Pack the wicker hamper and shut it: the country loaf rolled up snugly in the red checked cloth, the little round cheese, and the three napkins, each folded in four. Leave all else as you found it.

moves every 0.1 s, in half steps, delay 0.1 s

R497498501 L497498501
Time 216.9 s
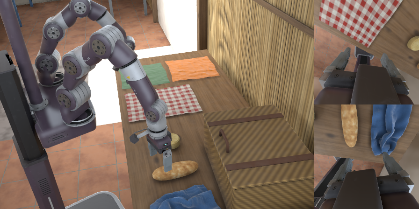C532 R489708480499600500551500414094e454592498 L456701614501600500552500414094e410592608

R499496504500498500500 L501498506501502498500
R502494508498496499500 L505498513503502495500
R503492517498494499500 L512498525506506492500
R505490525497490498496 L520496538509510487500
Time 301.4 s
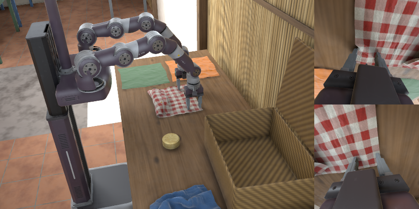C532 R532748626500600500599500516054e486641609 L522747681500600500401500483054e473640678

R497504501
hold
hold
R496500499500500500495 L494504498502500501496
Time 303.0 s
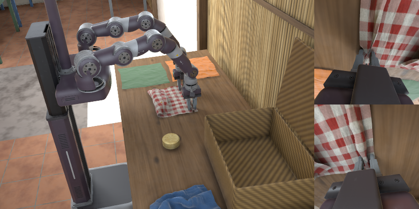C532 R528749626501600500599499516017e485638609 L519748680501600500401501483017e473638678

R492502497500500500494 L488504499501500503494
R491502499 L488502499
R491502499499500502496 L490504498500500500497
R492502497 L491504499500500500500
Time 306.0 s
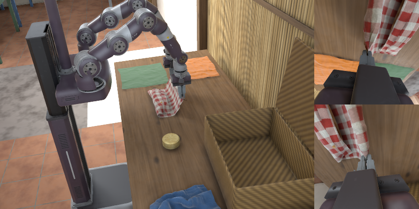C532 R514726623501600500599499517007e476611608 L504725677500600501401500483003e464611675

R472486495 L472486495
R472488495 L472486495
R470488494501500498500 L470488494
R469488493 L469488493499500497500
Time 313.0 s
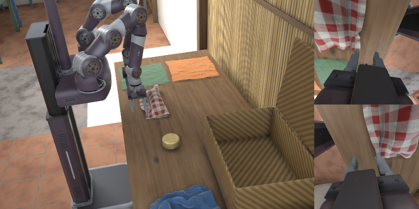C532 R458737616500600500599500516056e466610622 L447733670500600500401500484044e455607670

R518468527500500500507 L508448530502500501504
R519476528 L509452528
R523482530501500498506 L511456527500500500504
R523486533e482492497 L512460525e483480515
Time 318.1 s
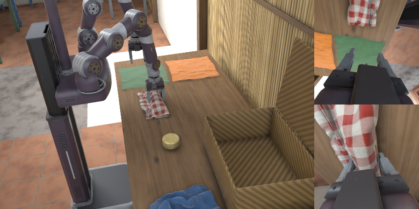C532 R480744645500600500598500519071e465620631 L457703692500600500401500484069e431582684

hold
hold
R499492497
R499486497
R499476497
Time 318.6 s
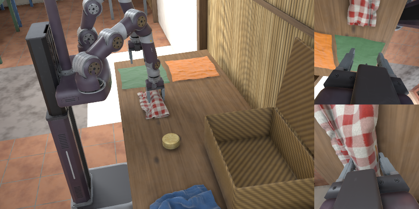C532 R480743645500600500598500519071e465619631 L457704692500600500401500484069e431582684

R498466496
R497460493
R499458494
R499460494
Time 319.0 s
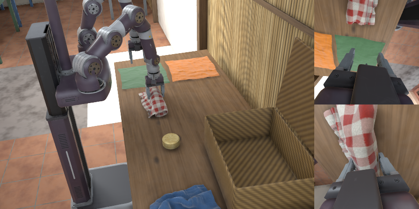C532 R480736644500600500598500519071e463612628 L457704692500600500401500484069e431582684

R500464493
R500466490
R499468484
R498468479500502500500
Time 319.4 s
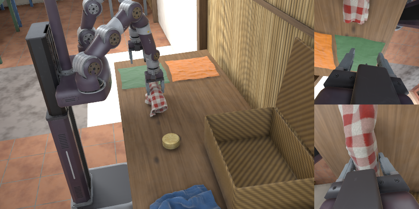C532 R480729643500600500598500519071e461607626 L457704692500600500401500484069e431582684

R499468473
R500466471
R500466468500502500500
R499468466
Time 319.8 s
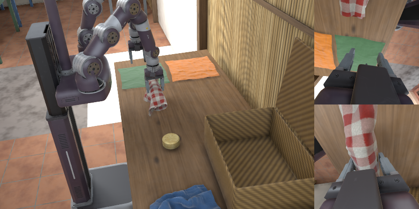C532 R481723637500600500598500518071e460601621 L457704692500600500401500484069e431582684

R499470466500502500500
R498472467
R499474470498502499500
R499478473
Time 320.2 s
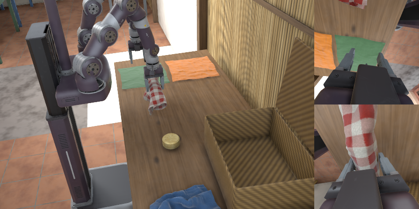C532 R481716630501600500599499516071e458594613 L457704692500600500401500484069e431582684

R499482477500502500500
R499488484
R498492489
hold
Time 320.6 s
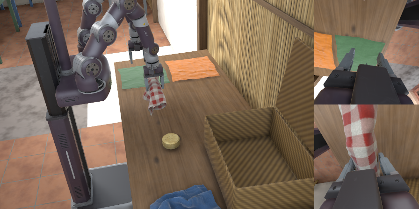C532 R481714626501600501599499515071e457592610 L457704692500600500401500484069e431582684

hold
hold
hold
hold
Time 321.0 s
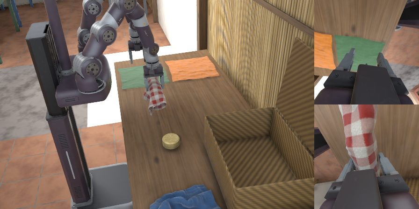C532 R481714626501600500599499515071e457592610 L457704692500600500401500484069e431582684

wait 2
R498494499 L498496499
R498486499e500490500 L498488499e500490500
R498474499e502476501 L497476498e502476501
R498460499e502462501 L498462499e502462501
R498450499e498454499 L498450499e497454501
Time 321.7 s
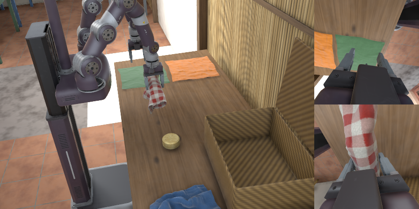C532 R481710626501600500599499515071e457587610 L457700692500600500401500484069e431577684

R498440499e493448495 L498440499e490448498
R497446498e497452498 L498448499e494452498
R497452498e500454500 L498452499e500454500
R498456499e502458501 L498454499e502456501
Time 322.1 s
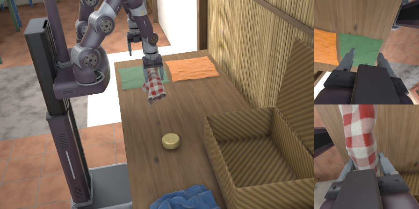C532 R481698626501600500599499515071e456576610 L457689692500600500401500484069e429566684

R499454497e500458500 L498456499e502456501
R498456499e500458500 L498458499e502458501
R497458498e502460501 L498458499e502458501
R497458498e503460502 L497458498e503460502
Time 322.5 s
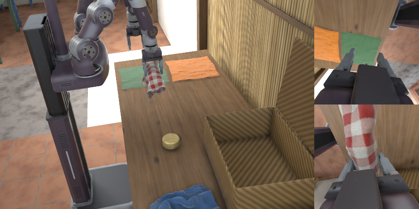C532 R481689626501600500599499515071e456567610 L457679692500600500401500484069e430557684

R498464499e507464505 L498466499e512462504
R498478499e507478505 L498480499e512476504
hold
hold
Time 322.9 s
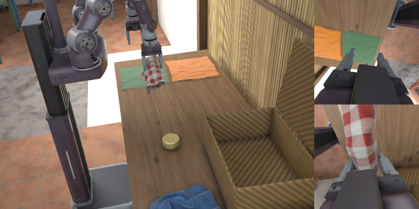C532 R481683626501600500599499515071e457562610 L457674692500600500401500484069e432552684

hold
hold
hold
hold
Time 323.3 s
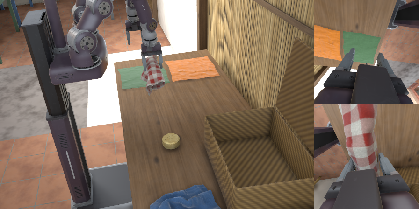C532 R481683626501600500599499515071e457562610 L457674692500600500401500484069e431552684

hold
B500498500
B501497500
B501496500
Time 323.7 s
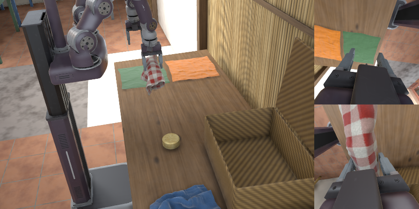C532 R481683625501600500599499515071e457562610 L457674692500600500401500484069e431552684

B501495500
B501494500
B502493500
B502492499
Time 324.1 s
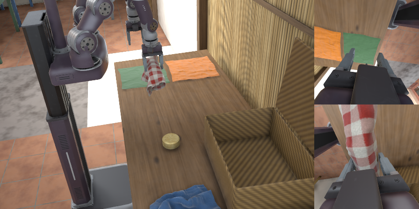C532 R482683623501600500599499515071e458562607 L458674689500600500401500484069e432552681

B502491499
B502490500
B502490500
B502490500
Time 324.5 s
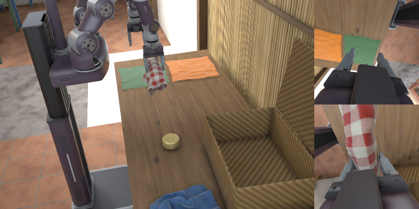C532 R484683620501600500599499515071e459562604 L459674686500600500401500484069e434552678

B502490499
B502490500
B502490500
B502490500
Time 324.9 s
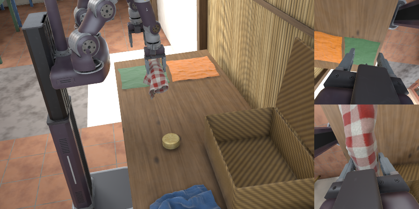C532 R486683615501600500599499515071e461562599 L461674681500600500401500484069e436552673

B502490499
B502491499
B502491500
B502492500
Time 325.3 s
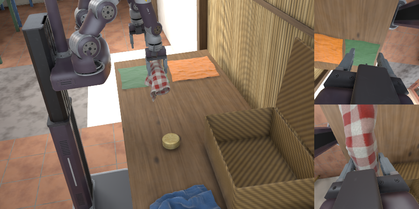C532 R487683611501600500599499515071e463562596 L463674677500600500401500484069e437552670

B501493500
B501495500
B501496500
B501496500
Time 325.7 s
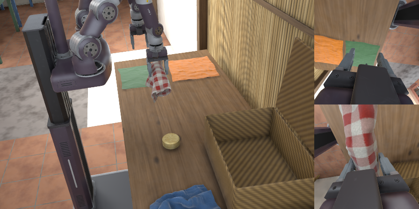C532 R488683608501600500599499515071e464562593 L464674675500600500401500484069e438552667

hold
hold
L498498499 B500499499
hold
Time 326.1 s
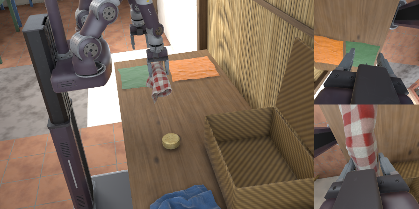C532 R488683608501600500599499515071e464562592 L464674674500600500401500484069e439552666

B501497500
B501496500
B501495500
B501494500
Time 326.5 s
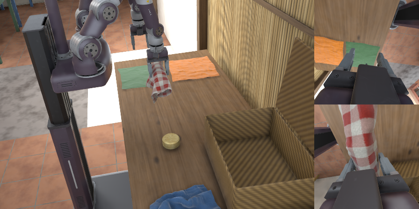C532 R489683607501600500599499515071e465562591 L465674673500600500401500484069e439552665

B502492500
B502492500
B502491500
B502490499
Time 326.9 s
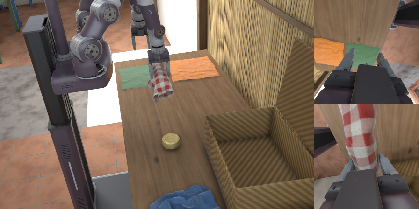C532 R490683603501600500599499515071e466562588 L466674670500600500401500484069e440552662

B502490499
B502490500
B502490500
B502490500
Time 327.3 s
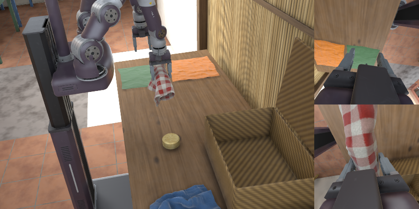C532 R492683599501600500599499515071e467562584 L468674665500600500401500484069e442552658

R498498499 B502490500
B502490500
B502491499
B502492499
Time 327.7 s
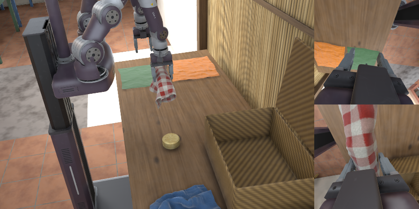C532 R494683594501600500599499515071e469562579 L470674661500600500401500485069e444552653

B502492500
B502493500
B501494500
B501496500
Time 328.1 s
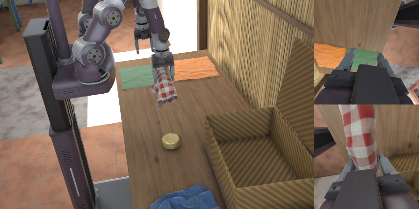C532 R495683592501600500599499515071e471562577 L471674658500600500401500485069e445552651

B500497500
hold
hold
B501499500
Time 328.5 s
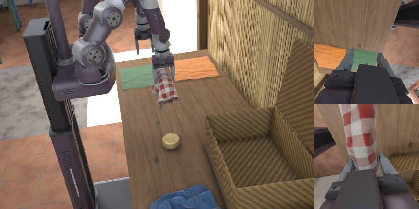C532 R495683591501600500599499515071e471562575 L471673657500600500401500485069e446552649

B501498500
B501497500
B501496500
B501495499
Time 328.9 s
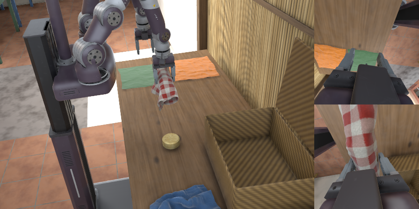C532 R496683590501600500599499515071e471562575 L472674657500600500401500485069e446552649

B501494499
B501493500
B502492500
B502491500
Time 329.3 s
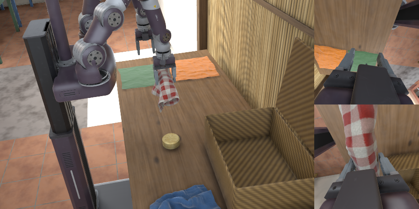C532 R497683587501600500599499514071e473562571 L473674653500600500401500485069e448552645

B502490500
B502490500
B502490499
B502490499
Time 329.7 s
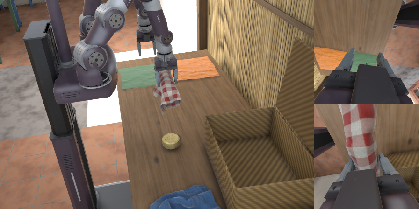C532 R499683583501600500599499514071e474562567 L475674649500600500401500485069e449552641

B502490500
B502490500
B502490500
B502490499
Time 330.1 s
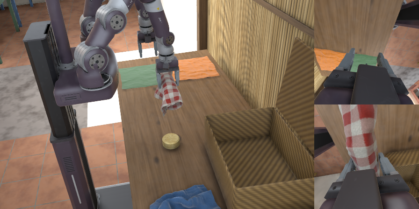C532 R500683578501600500599499514071e476562563 L477674645500600500401500485069e451552637

B502490499
B502491500
B502492500
B502493500
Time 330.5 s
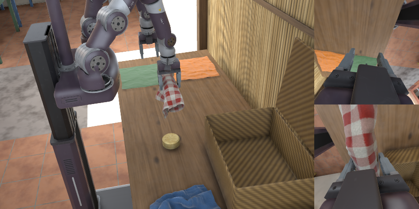C532 R502683574501600500599499514071e477562559 L478673641500600500401500485069e452552633

B502493500
B501494500
B501496500
B500497500
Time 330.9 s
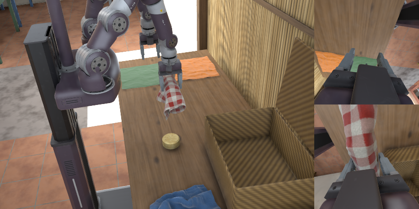C532 R503684572500600500599499514071e478562557 L479674639500600500401500485069e453552631

hold
hold
B501499500
hold
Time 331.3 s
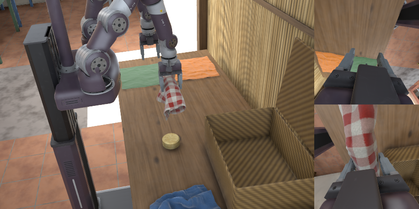C532 R503683572501600500599499514071e479562556 L479673638500600500401500485069e454552631

B501497500
B501496499
B501495499
B501494500
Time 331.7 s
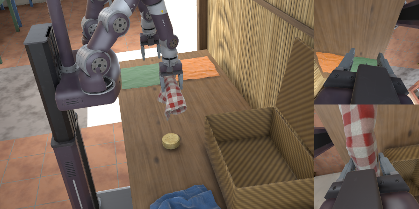C532 R504683570501600500599499514071e479562555 L480674637500600500401500485069e454552630

B501493500
B502492500
B502491500
B502491500
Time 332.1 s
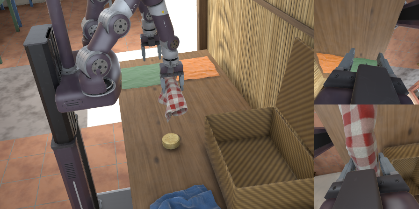C532 R505683567501600500599499514071e480562552 L481674634500600500401500485069e456552626

B502491499
B502490499
B502489500
B502489500
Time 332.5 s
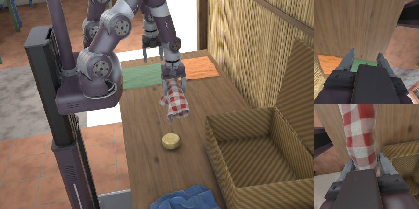C532 R506683563501600500599499514071e482562547 L483674629500600500401500485069e457552622

B502490500
B502490499
B502490499
B502491500
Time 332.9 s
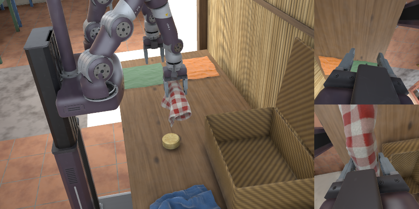C532 R508683558501600500599499514071e484562543 L485674625500600500401500486069e459552617

B502491500
B502492500
B502492500
B501493500
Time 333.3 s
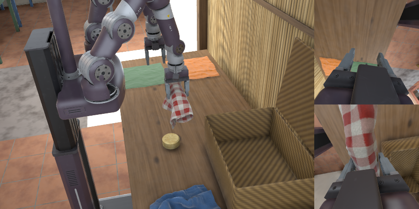C532 R509683555501600500599499514071e485562540 L486674622500600500401500486069e460552615

B501494500
B501496500
B501497500
B500498499
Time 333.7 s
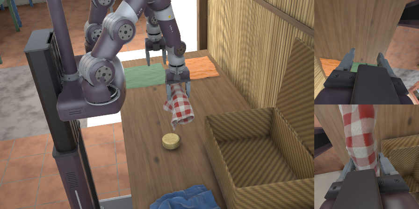C532 R510683553501600500599499514071e486562538 L487673620500600500401500486069e461552612

hold
B500499500
B501498500
B501497500
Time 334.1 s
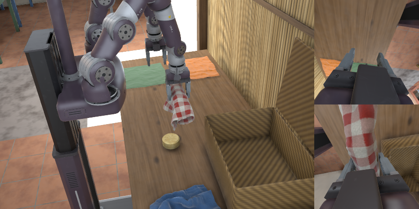C532 R510683552501600500599499514071e486562537 L487674619500600500401500486069e462552611

B501496500
B501495500
B501494500
B501493500
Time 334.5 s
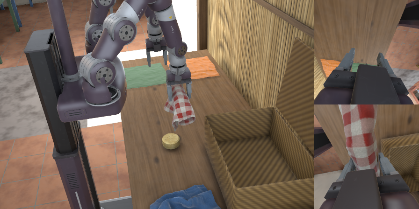C532 R511683551501600500599499514071e487562536 L488674617500600500401500486069e462552610

B502492500
B502492500
B502491499
B502490499
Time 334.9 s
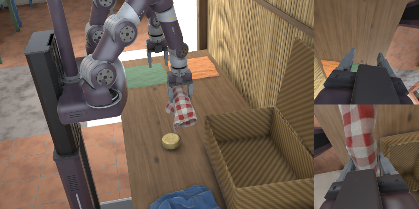C532 R513683547501600500599499513071e488562532 L490674614500600500401500486069e464552606

B502490500
B502490500
B502490500
B502490500
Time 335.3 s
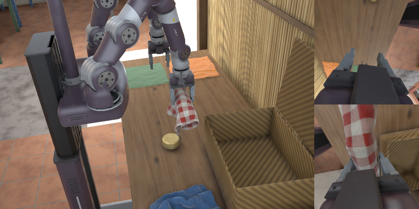C532 R514683543501600500599499513071e490562527 L491674609500600500401500486069e465552602

B502490499
B502490499
B502491500
B502492500
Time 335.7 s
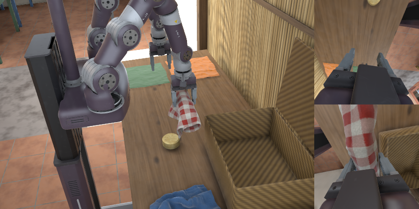C532 R516683538501600500599499513071e491562523 L493674605500600500401500486069e467552598

B502493500
B501493500
B501494500
B501496500
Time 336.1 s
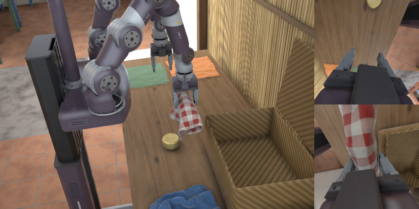C532 R517683536501600500599499513071e492562520 L494674602500600500401500486069e468552595

B501497500
hold
hold
B500499500
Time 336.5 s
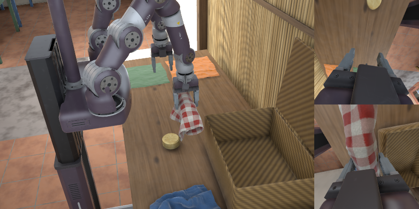C532 R517683535501600500599499513071e493562520 L494674601500600500401500486069e469552594

B500498499
B501497499
B501496500
B501494500
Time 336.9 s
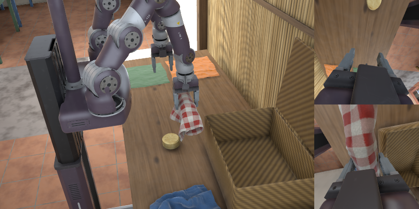C532 R518683534501600500599499513071e493562518 L495674600500600500401500486069e469552593

B501493500
B502492500
B502491500
B502491500
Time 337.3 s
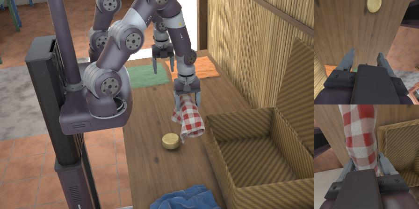C532 R519683530501600500599499513071e494562515 L496674597500600500401500486069e470552590

B502491500
B502490499
B502489499
B502489500
